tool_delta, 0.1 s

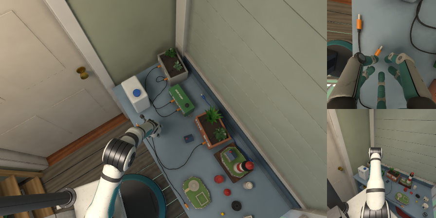R -119 1399 329, -1 99 16, 97 5 -24, 35, tips 0 -26 147, 24 -8 147, 15 21 147, -15 21 147, -25 -8 147. Base. Camera 1474, -4 95 32, 100 4 0

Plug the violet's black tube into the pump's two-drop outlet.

R500499503500500500501t500499500i501500500m500500500r500500500l500500500 B500500500
